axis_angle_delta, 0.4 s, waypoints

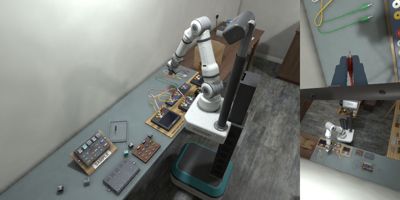R 472 -211 213, 36 -25 -90, -88 24 -42, 9. Base. Camera -178 1125 1279, 40 -61 -68, -85 -52 -4

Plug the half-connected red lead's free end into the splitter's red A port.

position: -5.6 -2.3 1.0; rotation: 0.84 -0.34 -0.43 16.5; gripper: 0.0
base: 0.0 0.0 0.0
